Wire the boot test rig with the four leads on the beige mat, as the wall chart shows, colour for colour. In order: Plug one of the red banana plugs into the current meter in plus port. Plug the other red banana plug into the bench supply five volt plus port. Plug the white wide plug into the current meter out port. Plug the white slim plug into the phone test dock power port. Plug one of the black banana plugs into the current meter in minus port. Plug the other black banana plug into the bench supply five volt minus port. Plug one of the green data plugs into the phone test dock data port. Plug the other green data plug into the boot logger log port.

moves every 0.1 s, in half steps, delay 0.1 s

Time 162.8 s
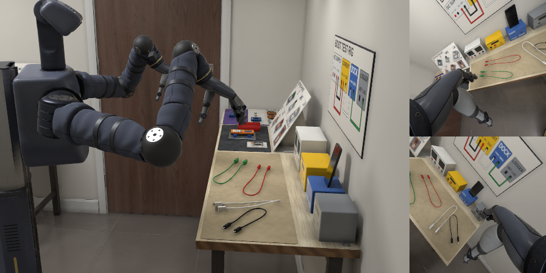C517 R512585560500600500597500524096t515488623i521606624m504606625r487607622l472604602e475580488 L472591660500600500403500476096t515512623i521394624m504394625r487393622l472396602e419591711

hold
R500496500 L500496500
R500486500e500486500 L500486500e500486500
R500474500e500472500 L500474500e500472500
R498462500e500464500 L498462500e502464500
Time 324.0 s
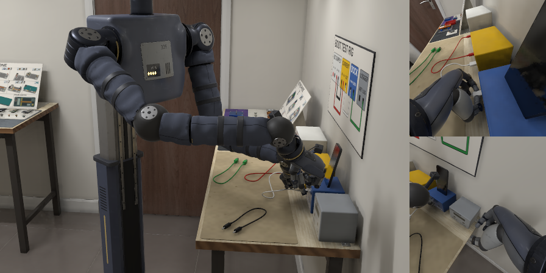C517 R567620526494593537599502511011t515529624i515566626m506543574r490540566l478539560e468574515 L589663603540592498506496400001t514465606i518443608m507455563r490457556l478458551e512615631

L496500500e501502508
Lt503489495i502511494
L498498500
Lt503490495
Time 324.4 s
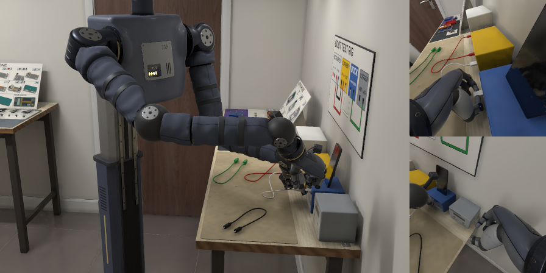C517 R568620526494593537599502511011t515529624i515566626m506543574r490540566l478539560e468574515 L589663603541591498506496400001t516466606i518443608m507455563r490457556l478458551e512615632

L498500500
hold
hold
hold
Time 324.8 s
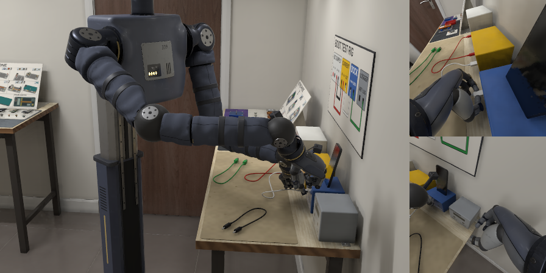C517 R568620526494593537599502511011t515529624i515566626m506543574r490540566l478539560e468574515 L588663603540591498506496400001t516466606i518443608m507455563r490457556l478458551e512615632

L498500500
hold
hold
Lt502492497i502508496
Lt501497499i501503499
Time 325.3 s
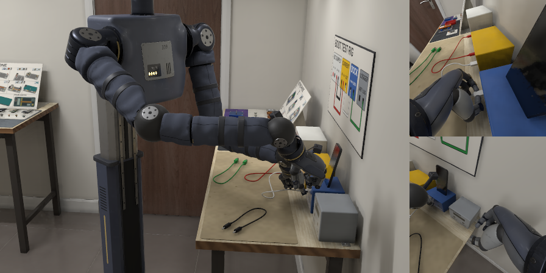C517 R568620526494593537599502511011t515529624i515566626m506543574r490540566l478539560e468574515 L588663603540591498506496400001t516466606i518443608m507455563r490457556l478458551e512615632

Lt500501500i500499500
Lt500502500i499498500
Lt500504500i499497499
Lt500505500i499496499
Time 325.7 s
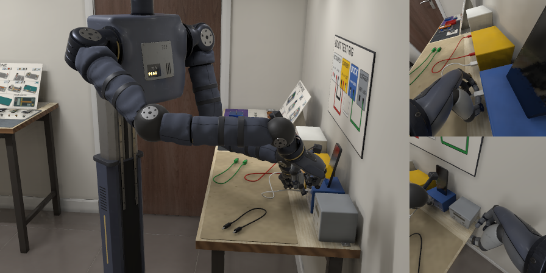C517 R568620526494593537599502511011t515529624i515566626m506543574r490540566l478539560e468574515 L588663603540591498506496400004t516467607i519442609m507455563r490457556l478458551e512615632

Lt500505500i499494499m500501505r500502504l501502504
Lt501500500m500502507r500501504l500501503
Li500498500m500502507r500502507l501502506
Lm500500506l500501503
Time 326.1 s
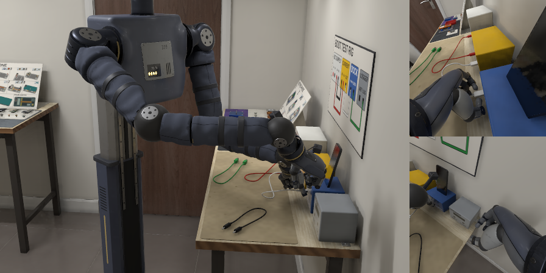C517 R568620526494593537599502511011t515529624i515566626m506543574r490540566l478539560e468574515 L588663603540591498506496400011t516472607i518436608m507456567r490459559l478460553e511615632

Lm500500504r500500504
L500498500m500500503r500500502l500500502
L498496500r500500502l501500502
L498488500
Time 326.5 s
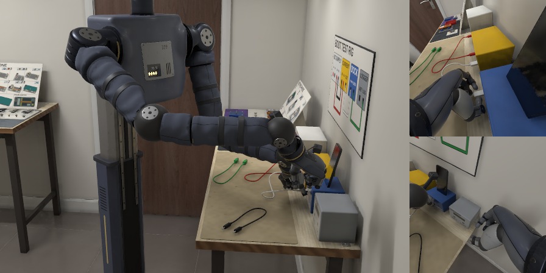C517 R568620526494593537599502511011t515529624i515566626m506543574r490540566l478539560e468574515 L588663603540591498506496400009t517470607i518436608m507457573r490459564l478461557e511615632

L496480500r500500502l501500502
L490466501
L480456502
L472452503
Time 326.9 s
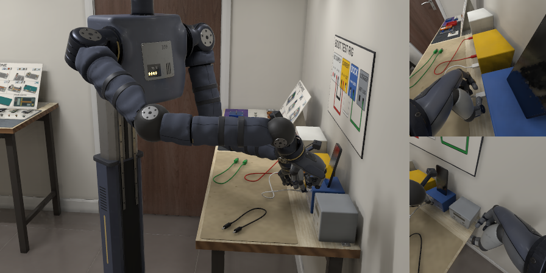C517 R568620526494593537599502511011t515529624i515566626m506543574r490540566l478539560e468574515 L587658603540591498506495400008t517470607i518436608m507457574r490459566l479461559e511615632

L468458505
L474472503
L486486501
L496494500
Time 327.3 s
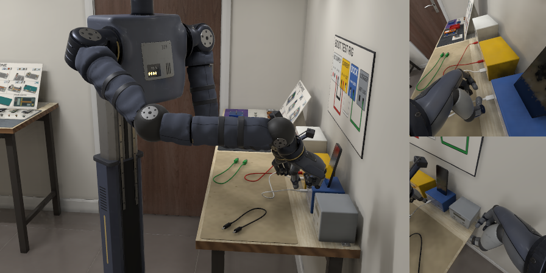C517 R568620526494593537599502511011t515529624i515566626m506543574r490540566l478539560e468574515 L581650604540591498506495400008t517470607i518436608m507457574r490459566l479461560e507616634

hold
hold
hold
L489500493500510500500t500501500
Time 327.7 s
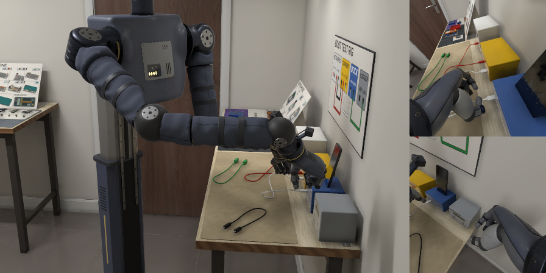C517 R568620526494593537599502511011t515529624i515566626m506543574r490540566l478539560e468574515 L581649604540591498506496400008t517470607i518436608m507457574r490459566l479461560e506616634

L476500484500524500500
L461502476500540500500e474508541
L451502469500554502500e471510555
L444504463502562502500e472508561
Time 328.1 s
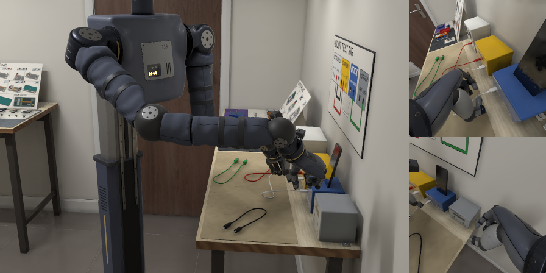C517 R568620526494593537599502511011t515529624i515566626m506543574r490540566l478539560e468574515 L575649599539592490484496401009t517471607i518436608m507457574r490459566l479461560e503618639

L442504460502564500500e476504563
L442504460500566500500e482500564
L439504458500566500500e490498563
L439502458502566500500e504496562
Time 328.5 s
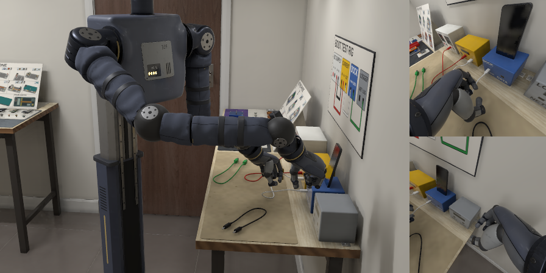C517 R568620526494593537599502511011t515529624i515566626m506543574r490540566l478539560e468574515 L562650590530592474440497420009t517471607i518436608m507457574r490459566l479461560e498619652

L442502460502566500500e522492560
L442502460500566500500e528490555
L443500457500566500500e529488547
L441500458502566500500e532488539
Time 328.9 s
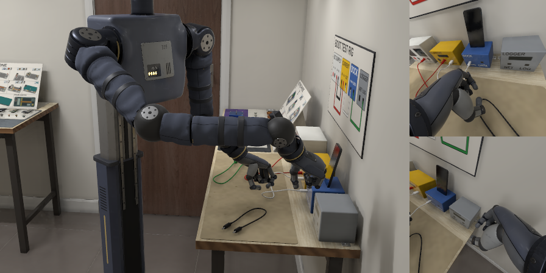C517 R568620526494593537599502511011t515529624i515566626m506543574r490540566l478539560e468574515 L548650581515592465410498457009t517471607i518436608m507457574r490459566l479461560e501617664

L441500458502566500500
L443500456500566500500
L443500456500566500500
L443502457500566500500e553486511
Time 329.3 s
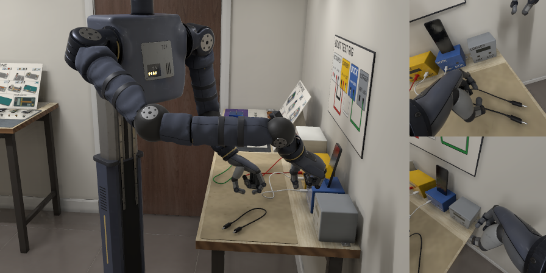C517 R568620526494593537599502511011t515529624i515566626m506543574r490540566l478539560e468574515 L535651571497593463400499505009t517471607i518436608m507457574r490459566l479461560e508615671

L448506459500564500500e557486502
L454520462500556498500e548488495
L458532466500550498500
L467538471500540500500
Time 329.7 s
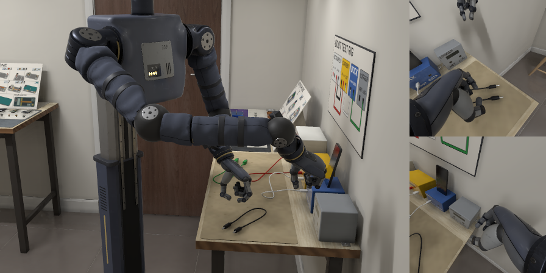C517 R568620526494593537599502511011t515529624i515566626m506543574r490540566l478539560e468574515 L523654563483593468412500547009t517471607i518436608m507457574r490459566l479461560e518612671

L476538478500530500500
L487526487498518500500
L493514493498508500500
hold
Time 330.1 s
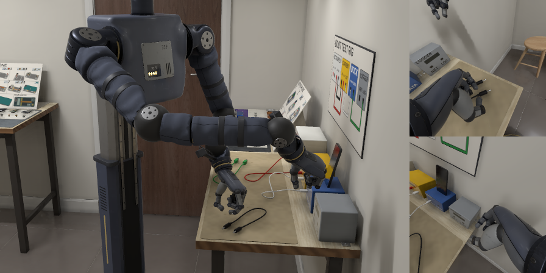C517 R568620526494593537599502511011t515529624i515566626m506543574r490540566l478539560e468574515 L518660559477593472423500564009t517471607i518436608m507457574r490459566l479461560e522611669

hold
L502500500500500500500
hold
hold
L502508496
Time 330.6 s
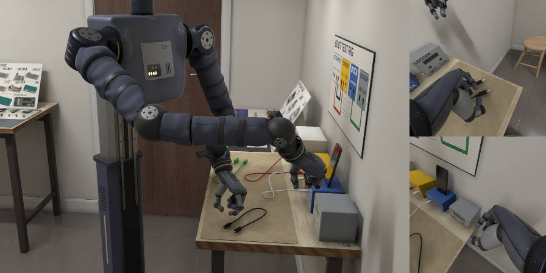C517 R568620526494593537599502511011t515529624i515566626m506543574r490540566l478539560e468574515 L518661559477593472423501564009t517471607i518436608m507457574r490459566l479461560e522611669

L505520489
L509530485
L509536485
L505534489
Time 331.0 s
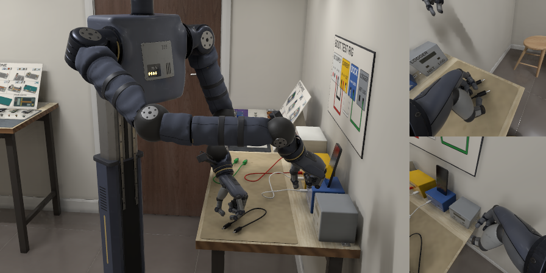C517 R568620526494593537599502511011t515529624i515566626m506543574r490540566l478539560e468574515 L519665557477593472423500564009t517471607i518436608m507457574r490459566l479461560e522612667

L504528496500502502500
L502518500
L500514502502500500500i499498501
Li499497501
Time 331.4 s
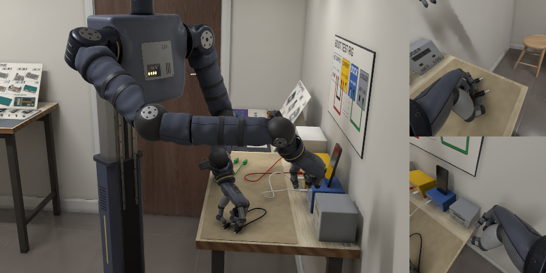C517 R568620526494593536599502511011t515529624i515566626m506543574r490540566l478539560e468574515 L520670556477593472424501565008t517471607i518438607m507457574r490459566l479461560e521613665

Li499497501
Li500499500
hold
Lt500499500i500501500
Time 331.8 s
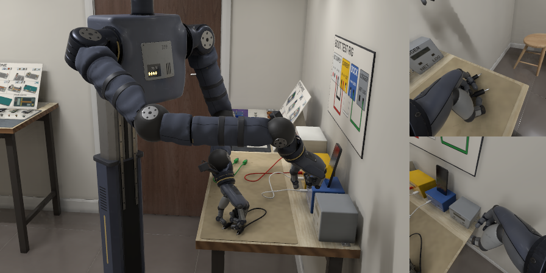C517 R568620526494593537599502511011t515529624i515566626m506543574r490540566l478539560e468574515 L520671556477593473424500565009t517471606i518435608m507457574r490459566l479461560e521613665

Lt500495500i500505500
hold
Li501505500
Li501505500
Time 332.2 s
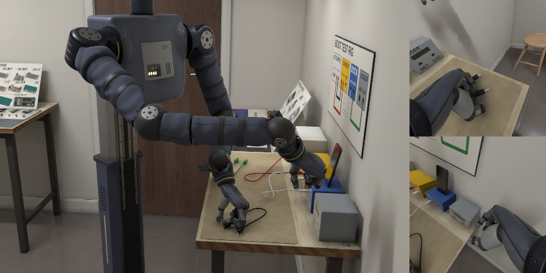C517 R568620526494593537599502511011t515529624i515566626m506543574r490540566l478539560e468574515 L520671556477593473424500565005t518468606i518438608m507457574r490459566l479461560e521613665

Lt500498500i501505500
Lt500498500i501505500
Lt500500499i500502499
Lt500496497i500504497m500500498r500500497l500500498
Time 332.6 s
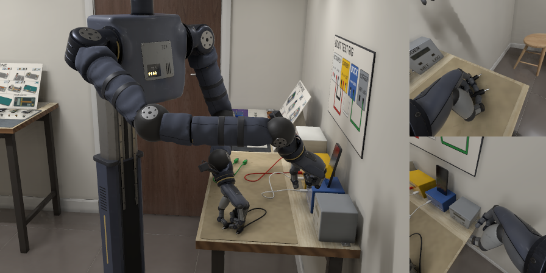C517 R568620526494593537599502511011t515529624i515566626m506543574r490540566l478539560e468574515 L520671556477593473424500565001t518467607i519443608m507457574r490459566l479461560e521613665

Lt501492496i501507495m500500497
Lt501492496m500500497r500500497l501500497
Lt500495498i501506498m500500497r500500497l501499497
Lt500497499i501504499m500500497
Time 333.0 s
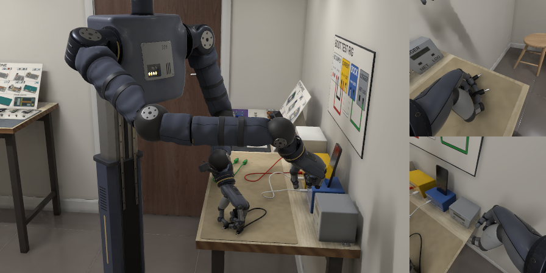C517 R568620526494593537599502511011t515529624i515566626m506543574r490540566l478539560e468574515 L520671556477593473424500565000t518465605i519443607m507457571r490459563l479461557e521613665

Lm500500497r500500497l500500498
Li501505498m500500497r500500497l500500498
Lt501495498i501506497m500500497l500500498
L500498500t501494497i501507496m500500497r500499497l500499498
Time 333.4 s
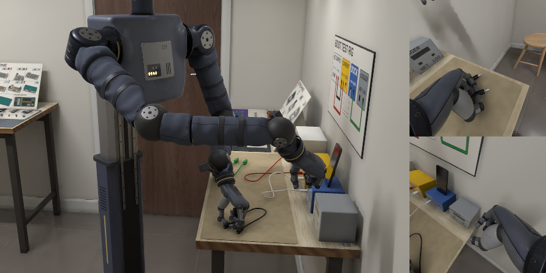C517 R568620526494593537599502511011t515529624i515566626m506543574r490540566l478539560e468574515 L520671556477593473424500565000t518465606i519443608m507457567r490459560l479460554e521613665

L500492500t501493497i501508496m500500497l500499498
L502482502500498500500t500494497i501507496m500499498r500499498
L505472506500496500500t500497499i500504498m500499498r500499498l500499498e511494505
L507458511500492502500m500499499l500499499
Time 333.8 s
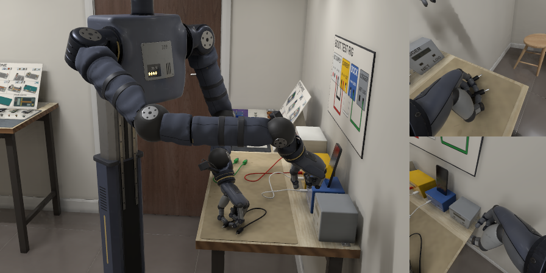C517 R568620526494593537599502511011t515529624i515566626m506543574r490540566l478539560e468574515 L520669556477593473423500564000t518465606i519444607m507456564r490458557l478459552e521613665

L514446521502488502500r500499499
L517438528502484502500
L522434534502480502500t500496498i501505498
L524436538502476504500t500495497i501506497
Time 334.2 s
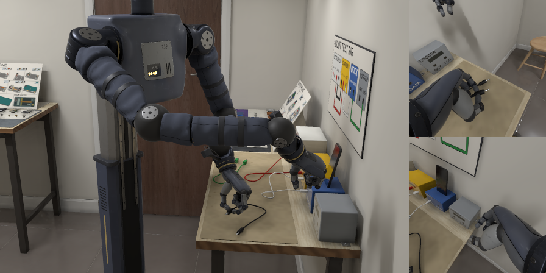C517 R568620526494593537599502511011t515529624i515566626m506543574r490540566l478539560e468574515 L523658560478593471418498557001t518466606i518443608m507455563r490458556l478458551e523611669

L524440542502474504500t500494497e502492522
L529454551505468506500t501493497i502507496
L537472563505460506500i502508495
L542490574503454508500t501492496
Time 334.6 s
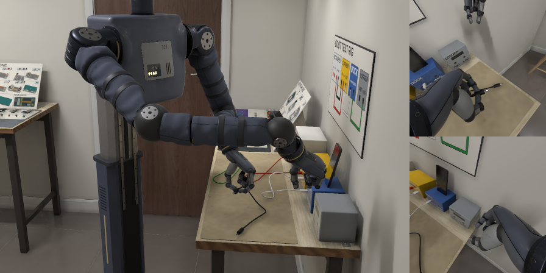C517 R568620526494593537599502511011t515529624i515566626m506543574r490540566l478539560e468574515 L528646569481593469408495540001t517465606i519443608m507455563r490457556l478458551e522610675

L545502584503448508500t501491496i501509495e475488551
L547510588503446510500
L547512588501446510500
L547512588501444510500
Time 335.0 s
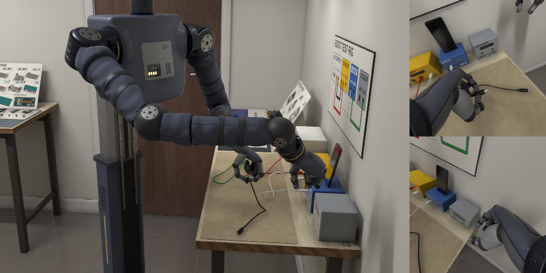C517 R568620526494593537599502511011t515529624i515566626m506543574r490540566l478539560e468574515 L538645586487593465401488504001t517465606i519444607m507455563r490457556l478458551e517607685

L547512588501444508500e472486539
L547510586499446508500e476484537
L547510586499446508500t502492496i501508496e473484533
L547510588497444508500t502491496i501509496e471486529
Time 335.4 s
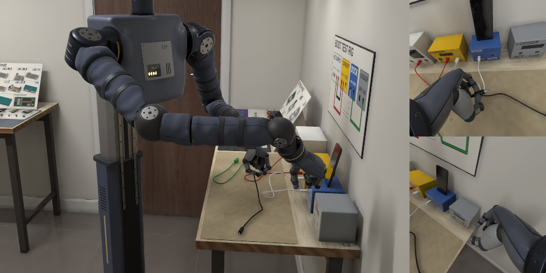C517 R568620526494593537599502511011t515529624i515566626m506543574r490540566l478539560e468574515 L548647605496592461408481465001t517465606i519444607m507455563r490457556l478458551e511604694

L547512588497444508500e470488525
L547510586495446507500i502509495e470492519
L547510586495446507500e469494513
L545510586495446507500t500494497i501506496e471498509
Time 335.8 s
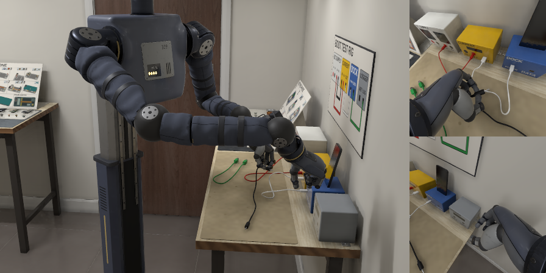C517 R568620526494593537599502511011t515529624i515566626m506543574r490540566l478539560e468574515 L559649623507590458431474433001t518465606i519444608m507455563r490457556l478458551e504601700

L547510586492446505500t500496499i500504498e474500503
L547510584492446503500e478504498
L546510582492446503500e483506494
L545514572494452503500t501495498i501505497e493508489
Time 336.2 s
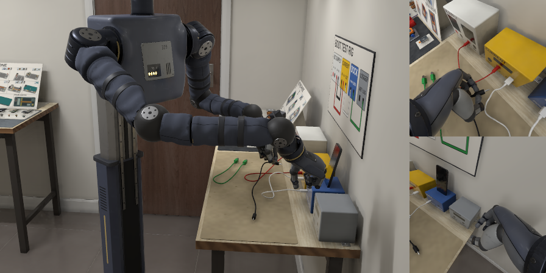C517 R568620526494593537599502511011t515529624i515566626m506543574r490540566l478539560e468574515 L570652642520588458464467413001t518466606i518444608m507455563r490457556l478458551e498600701

L544520556494462501500
L542528534496476500500
L538534514500488500500
L532534503
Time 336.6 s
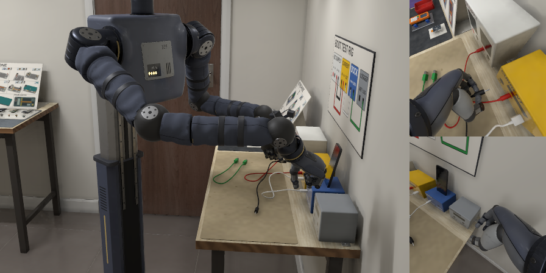C517 R568620526494593537599502511011t515529624i515566626m506543574r490540566l478539560e468574515 L579656654530587461490462408001t518466606i519444608m507455563r490457556l478458551e498603698

L528530499500500500500t501494497i501506497
L520522498t501495498i501505497
L510512499
L504504500t500496498
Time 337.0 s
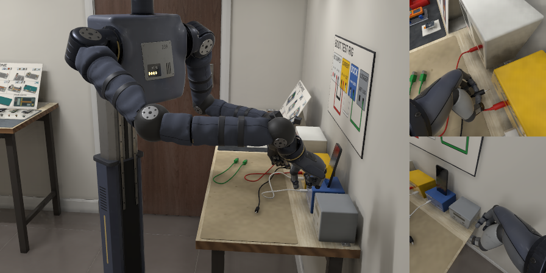C517 R568620526494593537599502511011t515529624i515566626m506543574r490540566l478539560e468574515 L585662654531587461491462408001t518466606i519444608m507455563r490457556l478458551e502605695

hold
Lm500500501l501500501
hold
hold
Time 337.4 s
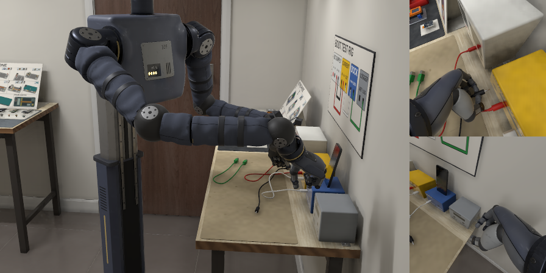C517 R568620526494593537599502511011t515529624i515566626m506543574r490540566l478539560e468574515 L586663654531587462491462408001t518466606i519444608m507455564r490457556l478458551e502605694

hold
L502500500
L504498500
L508498499
L512498499502498498500
L514498499
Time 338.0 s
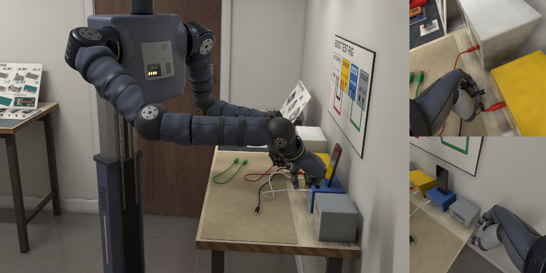C517 R568620526494593537599502511011t515529624i515566626m506543574r490540566l478539560e468574515 L587663654531587462491462408001t518466606i519444608m507455564r490457556l478458552e503605694

L514498499
L512498499e516498502
L510500499e514498503
L508500499
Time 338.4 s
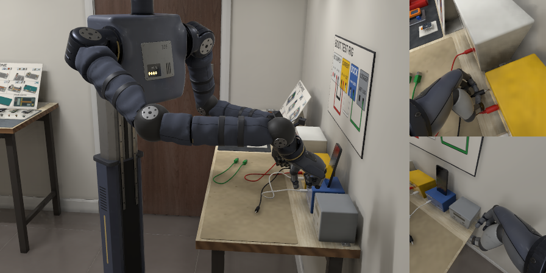C517 R568620526494593537599502511011t515529624i515566626m506543574r490540566l478539560e468574515 L590663654532587462492463407001t518466606i519444608m507455564r490457556l478458552e506605693

hold
Lt501495498
Lt501494498i501506497m500500499
Lt501493497i501507496
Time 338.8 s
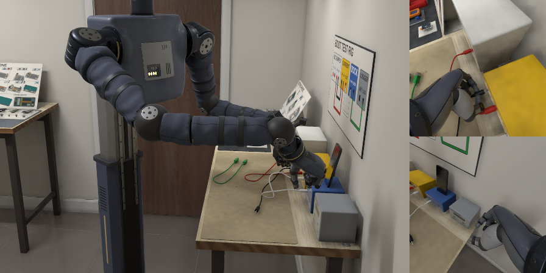C517 R568620526494593537599502511011t515529624i515566626m506543574r490540566l478539560e468574515 L591663654532587463492463407001t518466606i519444608m507455564r490457556l478458552e507605693

Lt501492497i501508496l500500499
L504500500t501490495i502510494
L506500499t502487493i503513492
L510500499t502486493
L514498497i503514492
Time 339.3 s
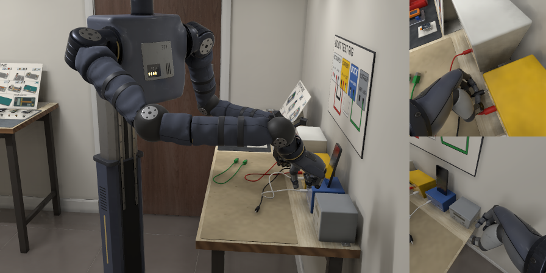C517 R568620526494593537599502511011t515529624i515566626m506543574r490540566l478539560e468574515 L591663654532587463492463407000t517465606i519444608m507455563r490457556l478458551e507605693

L516498496
L516498498
L518500498
L520500498
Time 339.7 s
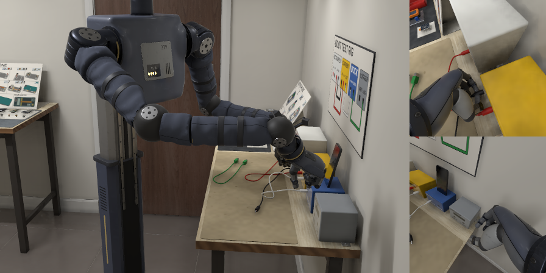C517 R567620526494593537599502511011t515529624i515566626m506543574r490540566l478539560e468574515 L592663654532587463492463407000t516465606i519444608m507455563r490457556l478458551e508606692

L522500498
hold
hold
hold
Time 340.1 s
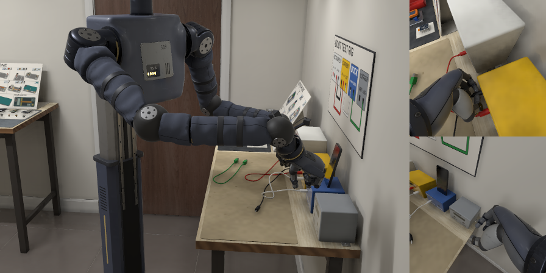C517 R567620526494593537599501511011t515529624i515566626m506543574r490540566l478539560e468574515 L594663654532587463492463407000t515465606i519444608m507455563r490457556l478458551e510606692

L510498499
L504498500t505488494i503512492
L500500500t505489495i503512493
L496500500t504490495i502511493
